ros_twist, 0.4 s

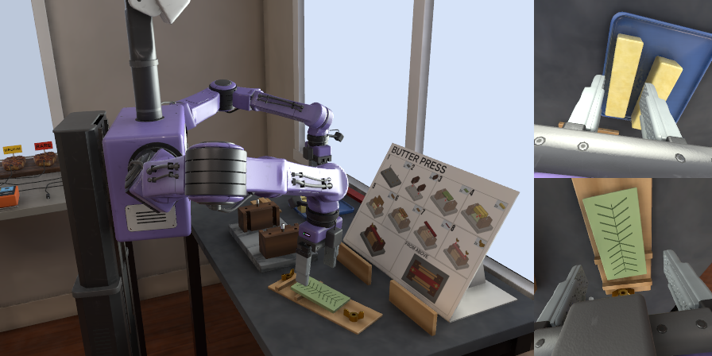R 399 -260 77, -7 8 -99, -77 -64 0, 90. L 536 296 82, -1 0 -100, 25 -97 0, 42. Base. Camera 163 -1246 651, 13 93 -33, 99 -14 -3

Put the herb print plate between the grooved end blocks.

right_twist: {linear: {x: 0.000, y: 0.000, z: 0.000}, angular: {x: 0.00, y: 0.00, z: 0.00}}
right_gripper: {position: 0.090}
left_twist: {linear: {x: 0.000, y: 0.000, z: -0.002}, angular: {x: 0.00, y: 0.00, z: 0.00}}
left_gripper: {position: 0.042}
cmd_vel: {linear: {x: 0.000, y: 0.000}, angular: {z: 0.000}}
